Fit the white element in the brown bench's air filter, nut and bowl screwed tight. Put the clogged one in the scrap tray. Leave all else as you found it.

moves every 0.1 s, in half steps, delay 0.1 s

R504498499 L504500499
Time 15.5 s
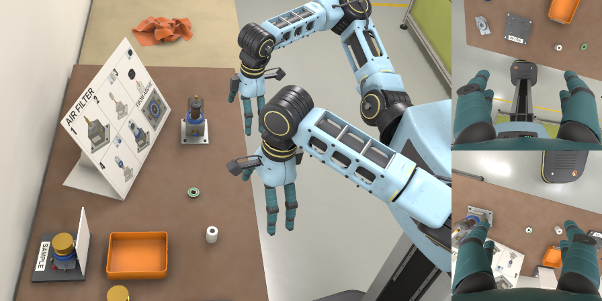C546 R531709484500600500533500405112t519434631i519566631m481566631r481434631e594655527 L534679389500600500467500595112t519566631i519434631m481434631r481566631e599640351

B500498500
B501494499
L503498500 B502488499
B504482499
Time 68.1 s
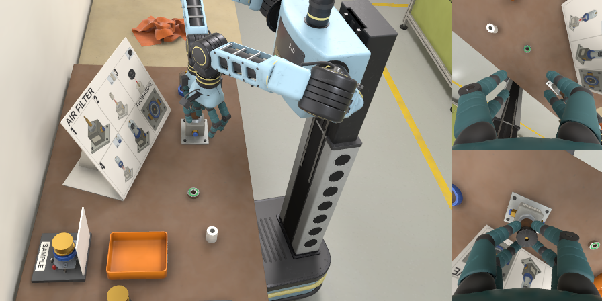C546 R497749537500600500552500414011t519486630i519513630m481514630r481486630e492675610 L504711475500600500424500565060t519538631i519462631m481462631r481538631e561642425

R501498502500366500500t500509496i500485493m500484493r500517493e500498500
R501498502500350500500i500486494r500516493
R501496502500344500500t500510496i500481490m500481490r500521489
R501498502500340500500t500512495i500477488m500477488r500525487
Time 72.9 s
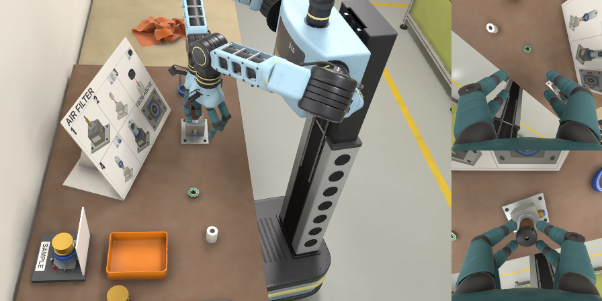C546 R497749537500600500544500590028t518478631i519522631m481523631r481477631e492675611 L504711475500600500424500565060t519538631i519462631m481462631r481538631e561642425

R501500502500658500500e500496500
R501500502500658500500
R503500500500658500500
R503498500500660500500
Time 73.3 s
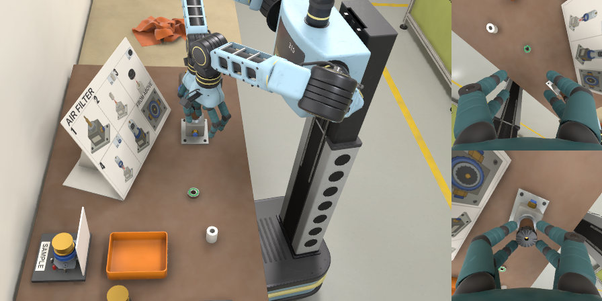C546 R497749537500600500597500523028t518478631i519522631m481523631r481477631e492675611 L504711475500600500424500565060t519538631i519462631m481462631r481538631e561642425

R503498500500660500500
R501498502500660500500e500496500
R501500502500660500500t500505499i500493498m500492498r500508498
R501500502500652500500t500502500i500498500m500498500r500502500
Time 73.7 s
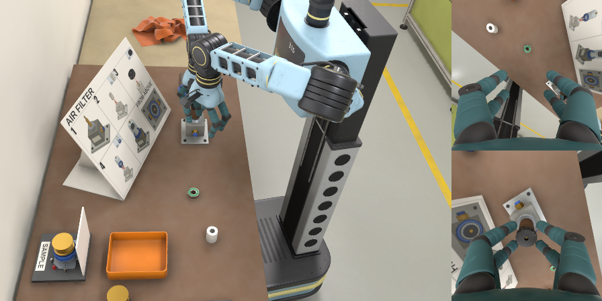C546 R497749537500600500580500440027t518478631i519522630m481522631r481478631e492675611 L504711475500600500424500565060t519538631i519462631m481462631r481538631e561642425

R503500500500610500500t500506498i500490497m500490497r500511497
R502498499500564500500t500499501i500502501m500501501r500499501
Ri500502501m500502501r500498501
hold
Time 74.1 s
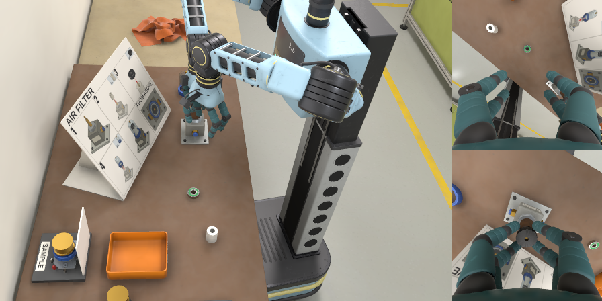C546 R497749537500600500543500410021t518481631i519518630m481518630r481482630e492675610 L504711475500600500424500565060t519538631i519462631m481462631r481538631e561642425

R501500502
hold
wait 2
R503500500500498500500t500503499i500497499m500497499r500504499
R503498500500496500500t500508497i500489496m500488496r500512496
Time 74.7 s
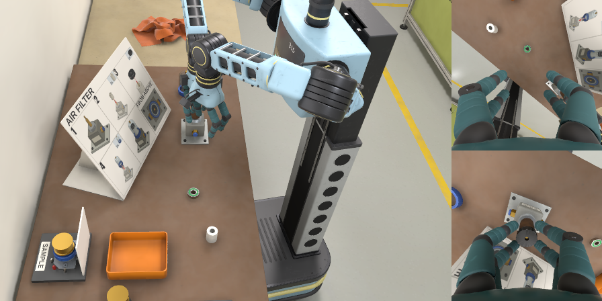C546 R497749537500600500542500409024t518480631i519520631m481520631r481480631e492675610 L504711475500600500424500565060t519538631i519462631m481462631r481538631e561642425

R503498500500492500500t500505500i500496500m500495500r500505500
R503498500500482500500t500503501i500498501
R503498500500444500500t500501500i500497500m500496500r500505499
R503500500500400500500t500510495i500482492m500483492r500519491e500498503
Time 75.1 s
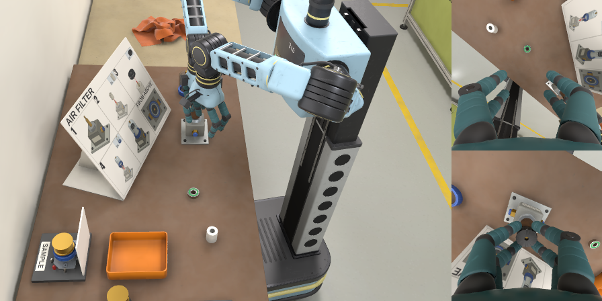C546 R497749537500600500548500412014t519485631i519516630m481515630r481484631e492675610 L504711475500600500424500565060t519538631i519462631m481462631r481538631e561642425

R503500500500366500500t500511494i500481491m500481491r500521490
R501500502500350500500t500512495i500482492m500481491r500520491
R501498502500344500500t500511496i500483492r500520491e500498500
R501498502500342500500t500512496i500481491m500481491r500521490
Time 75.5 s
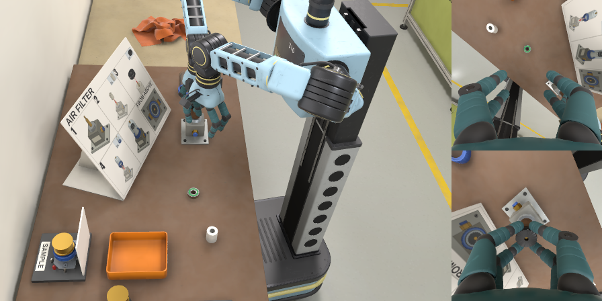C546 R497749537500600500593500464006t519489629i519511629m481511629r481489629e492675610 L504711475500600500424500565060t519538631i519462631m481462631r481538631e561642425

R503498500500340500500t499510496i500482492r500520491
R503498500500340500500t499508497i500485493m500484493r500517492
R503498500500340500500t499506498i500488495m500488495r500514494e499500498
R501498502498340501500t499504498i500491496m500491496r500511495
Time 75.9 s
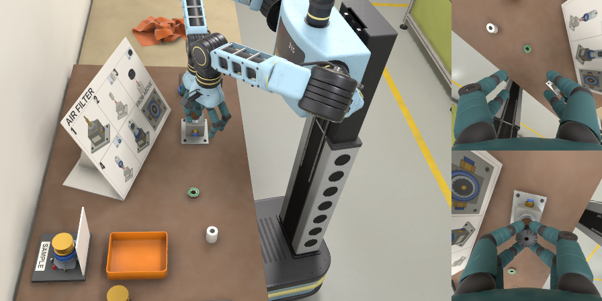C546 R497749537500600500587500549006t519489629i519511629m481510629r481489630e492675610 L504711475500600500424500565060t519538631i519462631m481462631r481538631e561642425

R503498500498340501500t499503499i500493498m500493497r500509497
R503498500498340501500t499502499i500495498m500495498r500507497e501494502
R503498500500340500500t499502500i500495499r500506498
R503498500501340502500i500496499m500496499r500506498
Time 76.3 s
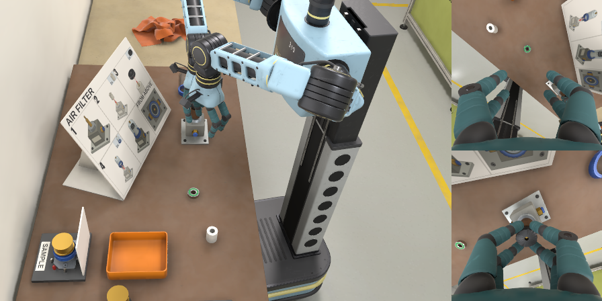C546 R497749537500600500518500598008t519488630i519512630m481512630r481488630e492675611 L504711475500600500424500565060t519538631i519462631m481462631r481538631e561642425

R503500500501340502500t500502499r500505498
R503500500500340500500t500501499i500496498m500496498
R503500500500340500500t499500500i500498499m500498499r500503499e500500500
R501500502500342500500t499499500i500499499r500502499
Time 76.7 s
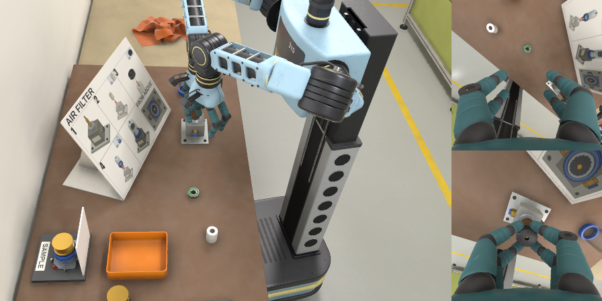C546 R497749537500600500436500577009t519488630i519513630m481512630r481488630e492675610 L504711475500600500424500565060t519538631i519462631m481462631r481538631e561642425

R503500500500342500500t499501499i500496498m500495498r500505498
R503500500500340500500t500503499i500494498m500494498r500506498
R503500500500340500500t500504499i500492498m500492497r500509497e500498500
R503498500500340500500t500506498i500489496m500489495r500512495
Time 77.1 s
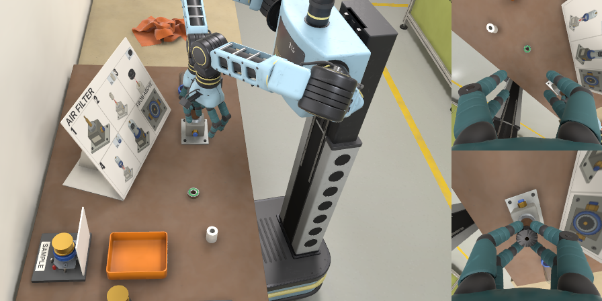C546 R497749537500600500400500500009t519488629i519513630m481513630r481488630e492675611 L504711475500600500424500565060t519538631i519462631m481462631r481538631e561642425

R503498500500340500500r500511495
R503500500500340500500t499504498i500492496m500491496r500509496
R503498500502340499500t499502499i500493497m500493497r500507497
R503498500501348502500i500494498m500494498e499498493
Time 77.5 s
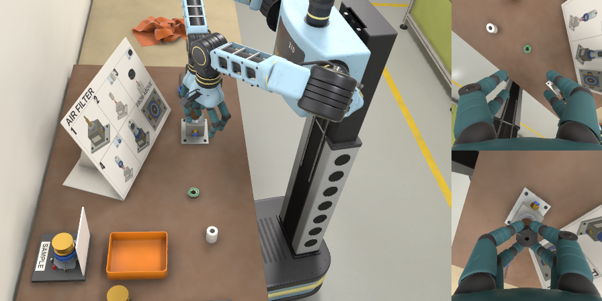C546 R497749537500600500437500423007t519489629i519512630m481512629r481489630e492675611 L504711475500600500424500565060t519538631i519462631m481462631r481538631e561642425

R503498500501390502500t500501500i500496499m500496499r500504498
R503498500500438500500t500496501i500502500m500502500r500498500
R503500500500476500500t500494501i500506501m500506501r500494501
R503500500500496500500t499492501i500508501m500509501r500492501
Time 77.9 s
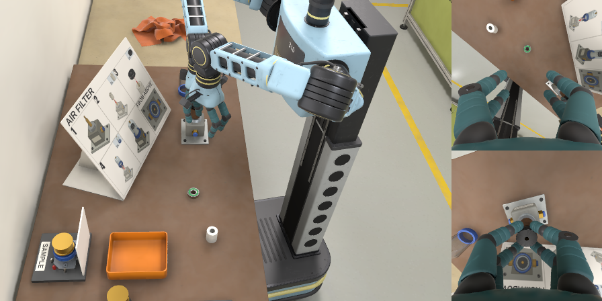C546 R497749537500600500489500401011t519486630i519513630m481513630r481487630e492675611 L504711475500600500424500565060t519538631i519462631m481462631r481538631e561642425

R503500500500504500500t499492501i500508501m500509501r500491501
R503500500500516500500t500494501i500507501m500509501r500491501
R501498502500556500500m500504500r500496500
R501498502500600500500t500499500i500502500m500501500
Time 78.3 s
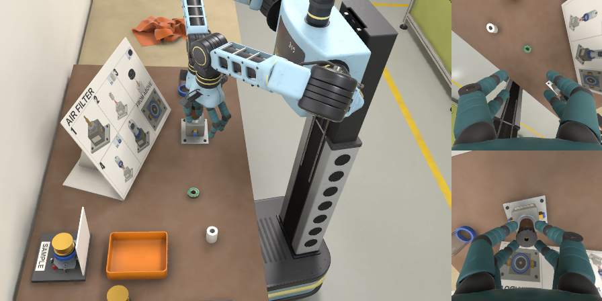C546 R497749537500600500485500401028t518478631i519522631m481522631r481478631e492675611 L504711475500600500424500565060t519538631i519462631m481462631r481538631e561642425

R501498502500634500500e500498500
R501500502500650500500
R503500500500656500500
R503500500500658500500
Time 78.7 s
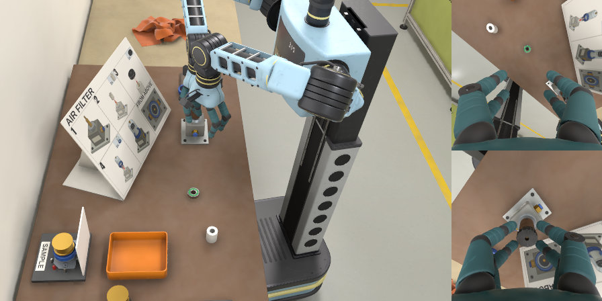C546 R497749537500600500424500435029t518477631i519523631m481523631r481477631e492675611 L504711475500600500424500565060t519538631i519462631m481462631r481538631e561642425

R503498500498660501500e500498497
R501498502498660501500
R501498502498660501500
R501500502500660500500e500498500
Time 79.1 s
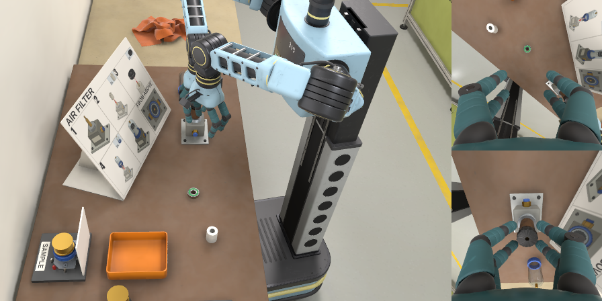C546 R497749537500600500401500516029t518477631i519523631m481523631r481477631e492675611 L504711475500600500424500565060t519538631i519462631m481462631r481538631e561642425

R503500500500660500500
R503500500500660500500
R503500500500658500500
R501500502500658500500e500498500
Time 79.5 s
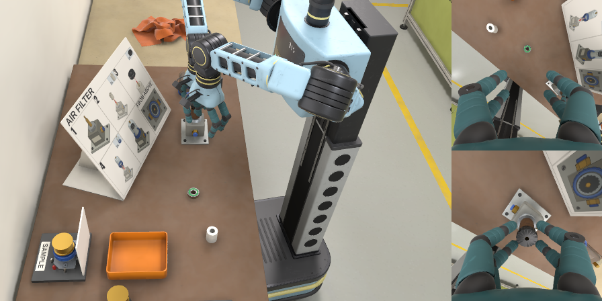C546 R497749537500600500450500587029t518477631i519523631m481523631r481477631e492675611 L504711475500600500424500565060t519538631i519462631m481462631r481538631e561642425

R501498502500660500500
R501498502500660500500
R503498500500660500500
R503500500500660500500e499500496
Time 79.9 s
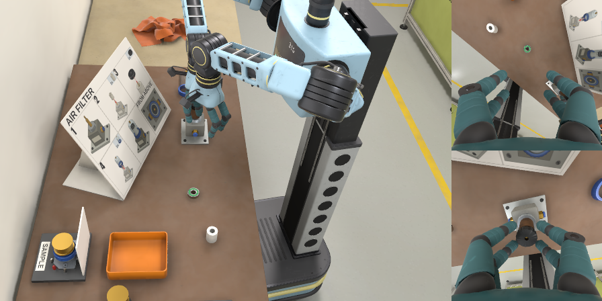C546 R497749537500600500534500594029t518477631i519523631m481523631r481477631e492675611 L504711475500600500424500565060t519538631i519462631m481462631r481538631e561642425

R503500500500660500500
R501500502500658500500
R501500502500658500500e500496497
R501500502500658500500
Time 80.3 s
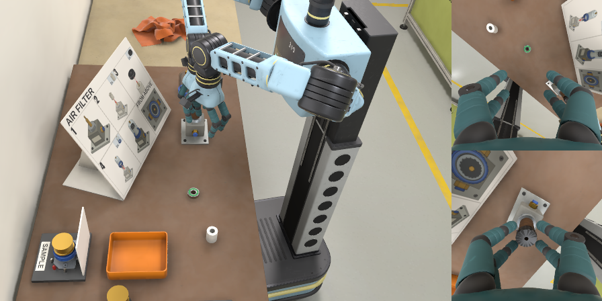C546 R497749537500600500594500534029t518477631i519523631m481523631r481477631e492675611 L504711475500600500424500565060t519538631i519462631m481462631r481538631e561642425

R503498500500660500500
R503498500500660500500
R503498500500660500500t500505499i500493498m500493498r500508498
R503500500500652500500t500502500i500498500m500498500r500502500e499498496
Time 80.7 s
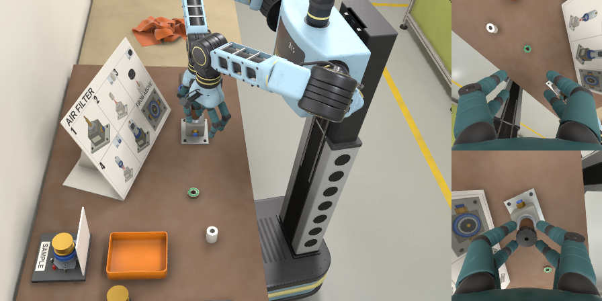C546 R497749537500600500586500449029t518477631i519523631m481523631r481477631e492675611 L504711475500600500424500565060t519538631i519462631m481462631r481538631e561642425

R501500502500610500500t500507498i500490497m500490497r500510497
R501500502500564500500t500499501i500501501m500502501r500499501
Rm500502501r500498501
Rt500497501
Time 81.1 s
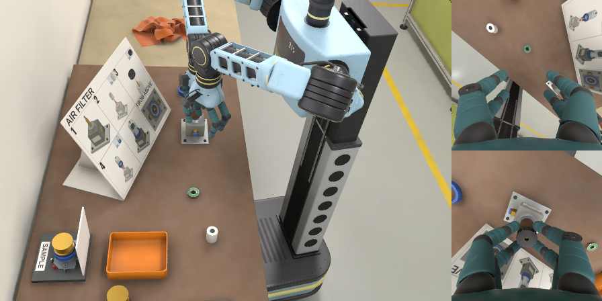C546 R497749537500600500544500410019t518481630i519517630m481517630r481483630e492674610 L504711475500600500424500565060t519538631i519462631m481462631r481538631e561642425

hold
hold
R503498500500498500500t500501500r500501500
R503498500500496500500t500505499i500492498m500492498r500508498
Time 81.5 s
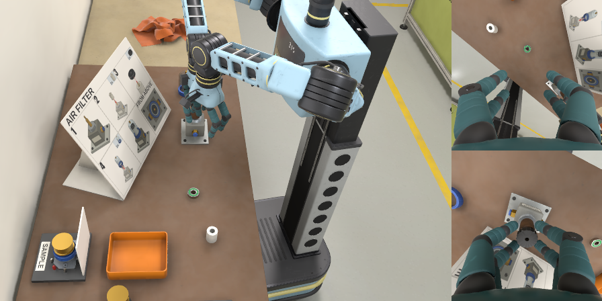C546 R497749537500600500542500409024t518479631i519520631m481520631r481480631e492674610 L504711475500600500424500565060t519538631i519462631m481462631r481538631e561642425

R503498500500492500500t500505500i500496500m500496500r500505500
R501500502500482500500t500505500i500496500m500496500r500504500
R501500502500444500500t500502499i500497499m500497499r500504499
R501500502500400500500t500508496i500487494m500486494r500514494
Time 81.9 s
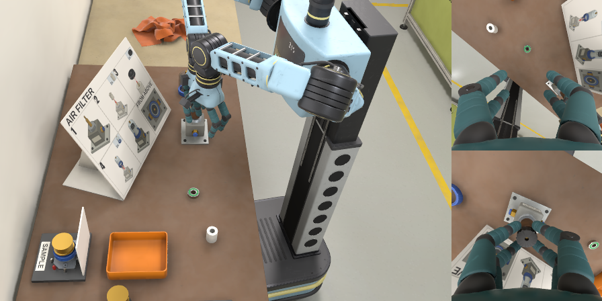C546 R497749537500600500552500414014t518485631i519515630m481516631r481485631e492675611 L504711475500600500424500565060t519538631i519462631m481462631r481538631e561642425

R503500500500366500500t500511495i500482492m500481492r500519491
R503498500500350500500t500511495i500482491m500481491r500519490e500496500
R503498500500344500500t500512494i500479489m500478489r500522488
R503498500500340500500t500513494i500479489m500478488r500523487
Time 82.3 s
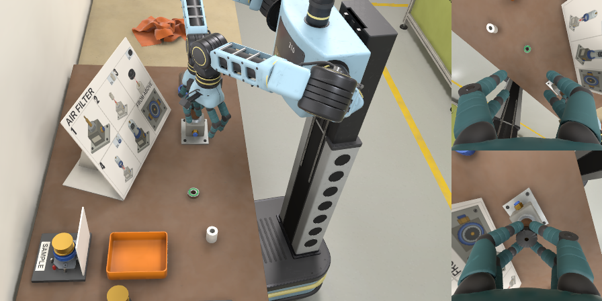C546 R497749537500600500597500474007t519488629i519511629m481512629r481488629e492675611 L504711475500600500424500565060t519538631i519462631m481462631r481538631e561642425

R503496500500340500500r500522488
R501496502500340500500e500500500
R501496502500340500500t499510495m500480489
R503496500498340501500t499509496i500482490m500480490r500521489
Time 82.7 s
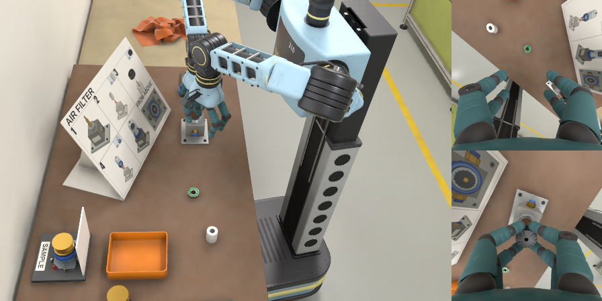C546 R497749537500600500581500558004t520490628i519510628m481512629r481488629e492675611 L504711475500600500424500565060t519538631i519462631m481462631r481538631e561642425

R503496500498340501500i500483491m500481490r500520490e501494502
R503496500498340501500
R503496500501340502500t499508497i500484492m500482491r500519491
R503496500501340502500m500483491
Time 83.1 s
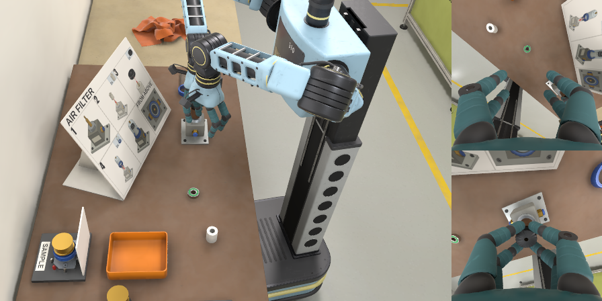C546 R497749537500600500507500600004t520490628i519510628m481512629r481488629e492675611 L504711475500600500424500565060t519538631i519462631m481462631r481538631e561642425

R503496500501340502500
R503496500500340500500t499507497i500485493m500484492r500518491e500498500
R503496500500342500500
R503498500500342500500t499506497i500486493m500485493r500517492
